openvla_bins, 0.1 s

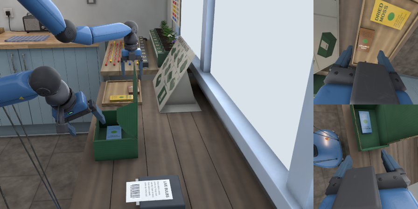R -214 62 923, 28 54 79, 92 -38 -6, 90. L -126 -162 1533, 1 91 40, -99 7 -15, 78. Base. Camera 1447, -1 -91 -41

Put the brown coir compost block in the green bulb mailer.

128 128 128 128 128 128 242 128 128 128 128 128 128 211 128 128 128
